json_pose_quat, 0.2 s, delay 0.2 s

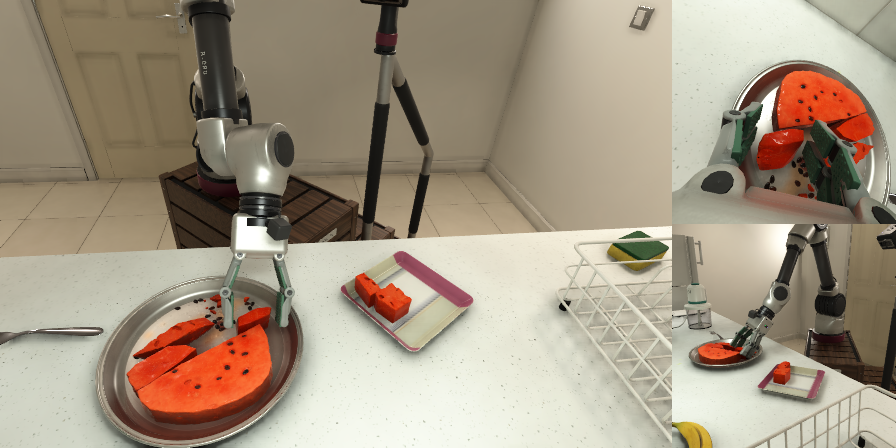R 599 382 956, 51 40 -76, 74 -65 16, 64. Camera 843 691 1412, -66 -46 -60, -61 79 5
{"arm": {"position": [0.599, 0.382, 0.956], "rotation": [0.071, -0.843, -0.412, -0.339], "gripper": 0.064}}

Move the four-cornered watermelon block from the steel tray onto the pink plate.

{"arm": {"rotation": [0.071, -0.843, -0.411, -0.339], "gripper": 0.037}}
